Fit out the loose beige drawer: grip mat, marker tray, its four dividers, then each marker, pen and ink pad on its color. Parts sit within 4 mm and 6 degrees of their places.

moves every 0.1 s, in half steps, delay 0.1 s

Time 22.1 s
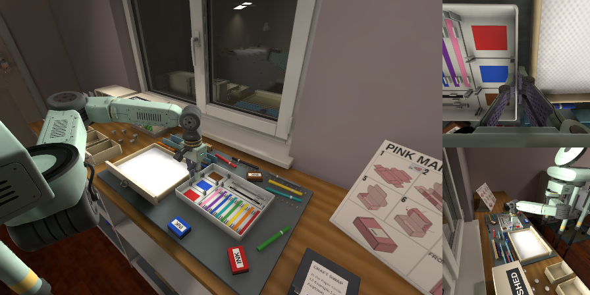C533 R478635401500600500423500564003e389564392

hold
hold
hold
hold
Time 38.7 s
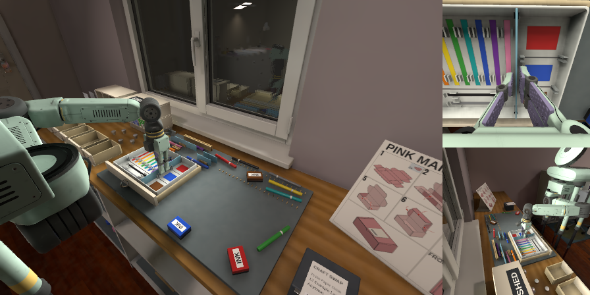C533 R443632410501600500579499439013e361561372

R500482500
R500466503
R501454514500498500500
R503452530500492500507
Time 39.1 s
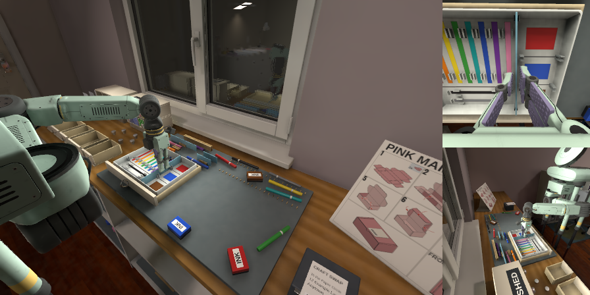C533 R443628410501600500579499439013e362559371

R508456552500470500500
R511466570500448500500
R510478578498438501500e540486532
R510486581500436500500e541492534
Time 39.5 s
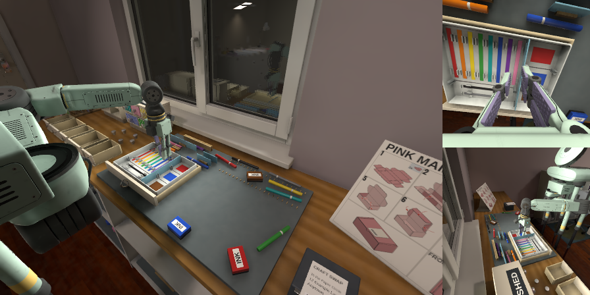C533 R445619420501600500590499456020e366555374

R511490583500434500500e543492533
R511492583503436500500e546492533
R510496585503436500500
R512498587503434500500
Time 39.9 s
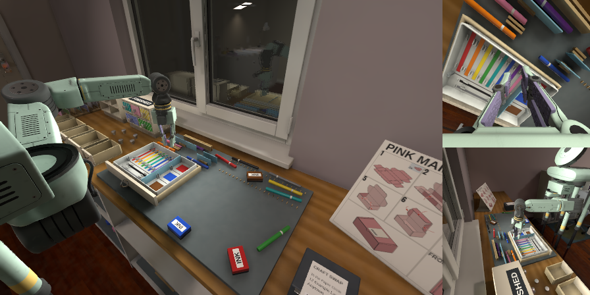C533 R447616437501600499600499502020e376553381

R510500585501434502500
R512502584501436502500
R512504584503436500500
R511504583503436500500
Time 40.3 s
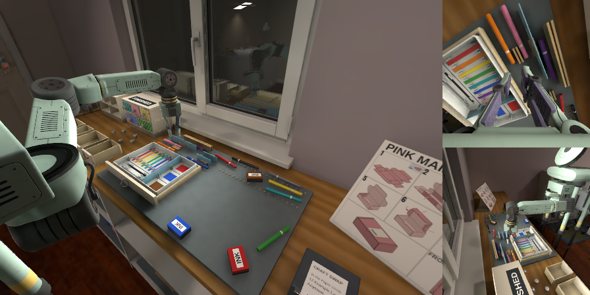C533 R449616455500600499588500547020e388553389

R508502569503448500500
R507502555501462502500
R504502532503478500500
hold
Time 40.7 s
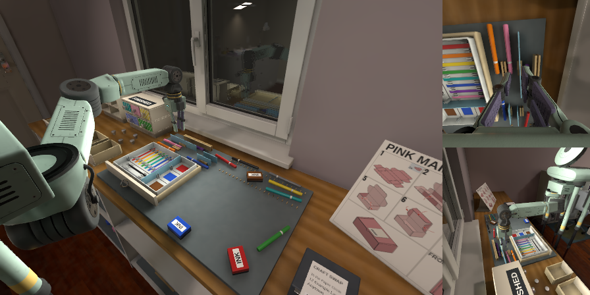C533 R451616470500600500564500577020e401556395

hold
R500500500500502500500
hold
hold
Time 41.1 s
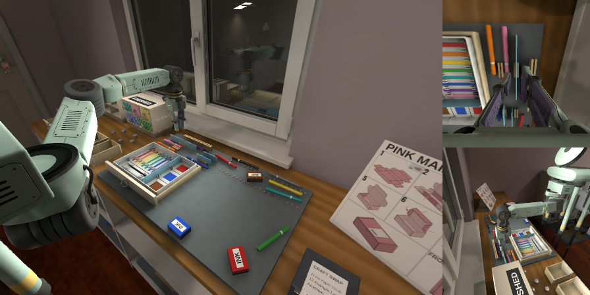C533 R451616471500600501562500579020e401556395

R506524495
R515548491
R519562488500498500500
R515558491
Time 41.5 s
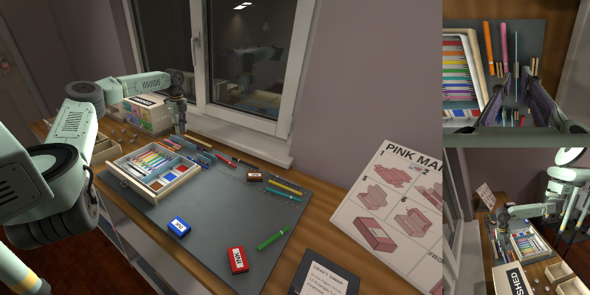C533 R453621470500600500562500579020e401558396

R507552492
R503544498
R500528500
R500514500
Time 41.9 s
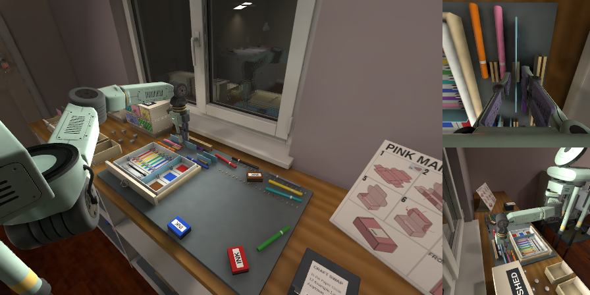C533 R455632469500600500561500579020e400563397

hold
hold
R500500500500500500480
hold
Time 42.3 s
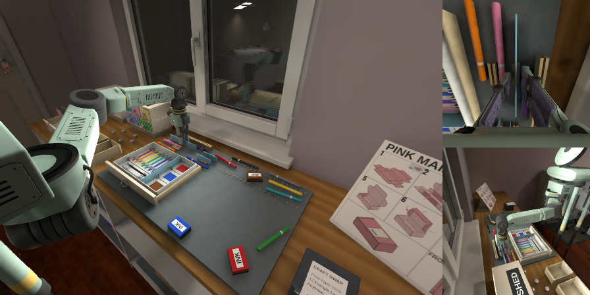C533 R455634469500600501561500579020e400564397

hold
hold
hold
hold
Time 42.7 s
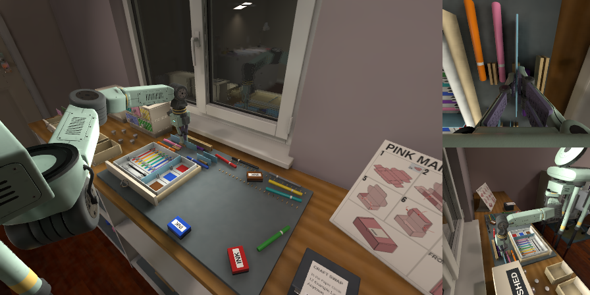C533 R455634469500600501561500579003e400564397

hold
hold
hold
hold
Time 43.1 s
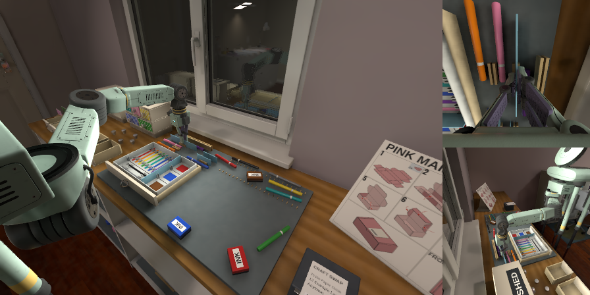C533 R455634469500600500561500579002e400564397

R500482500
R499464498
R493452491
R483452478
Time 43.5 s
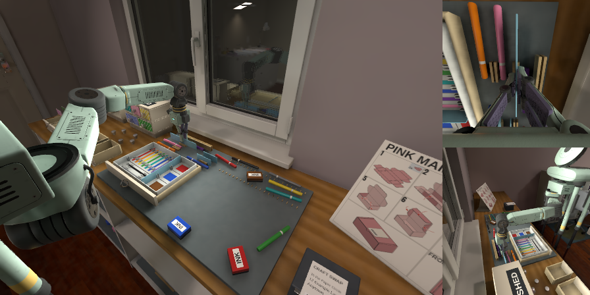C533 R455631469500600501561500579002e400562397

R465454454
R452460431
R441468417
R440480415497500500500
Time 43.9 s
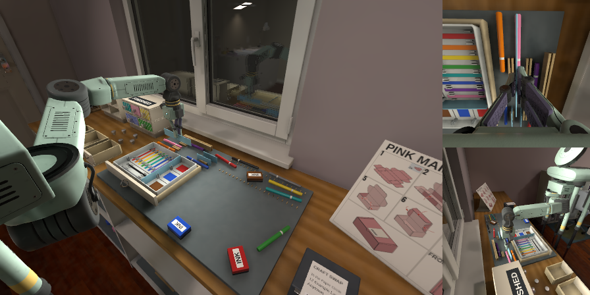C533 R448621460500600502561499579002e390554390

R438490414e418486440
R437496412e411512437
R436498411e417516435
R437502412
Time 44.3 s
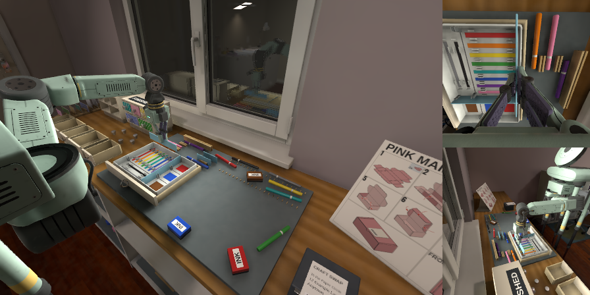C533 R434618440500600501561499579002e367552374

R437506412
R441510417
R450512432
R465512451
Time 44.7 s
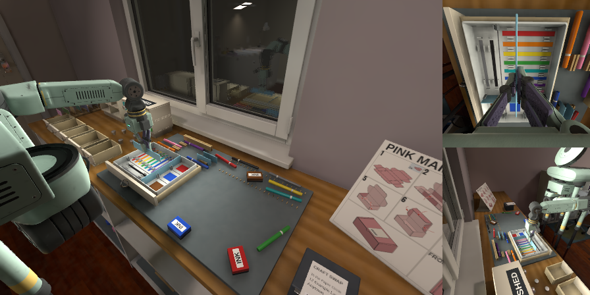C533 R421619422500600501561499579002e355551358

R482508473
hold
hold
hold
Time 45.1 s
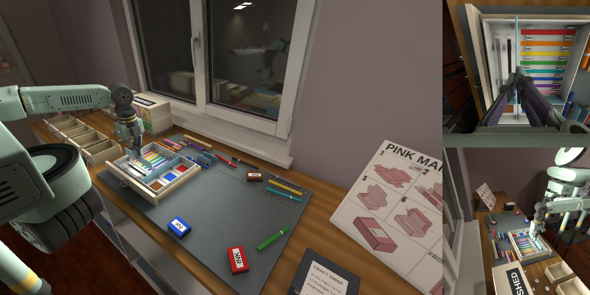C533 R418621417500600501561500579002e353551354

hold
hold
R498500501
hold
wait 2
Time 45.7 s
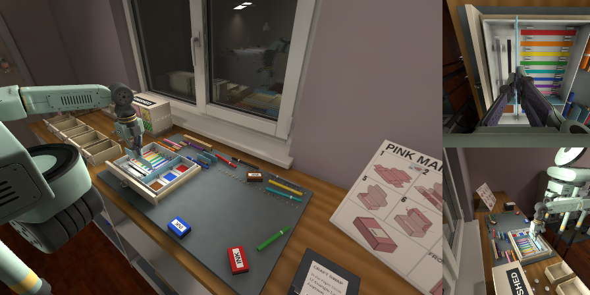C533 R418621417500600500561500579002e353551355

R502508499501500502500
R503518498
R503522498501500502500
R502522499
R498522501
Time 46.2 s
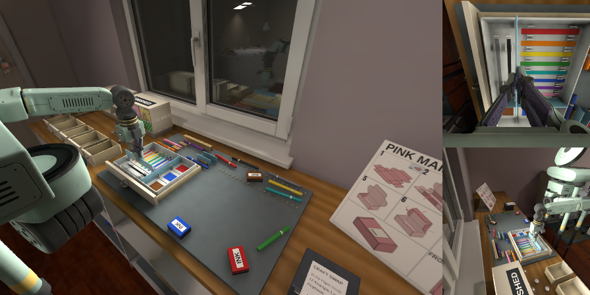C533 R418623417499600501561500579002e353552355

R497522502
R497514502
hold
R500502500
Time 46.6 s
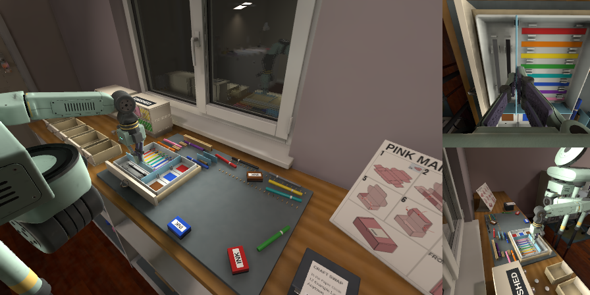C533 R418628417499600501561500579002e352553356

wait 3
R500504500
R501510502500498500500
R501514502
R501514502
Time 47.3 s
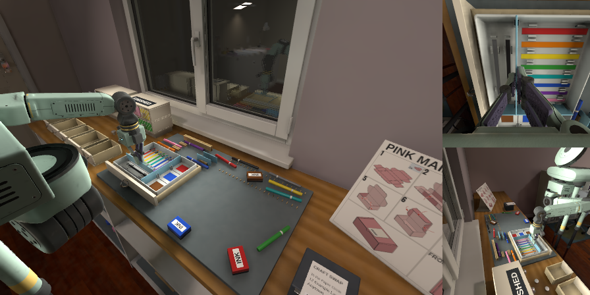C533 R418629417499600501561500579002e353554356

hold
hold
hold
hold
R500500500501500502510
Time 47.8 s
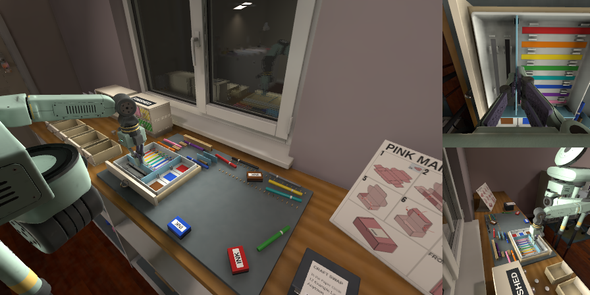C533 R418630417499600501561500579002e352554356

R500500500501500502507
hold
hold
R498496501
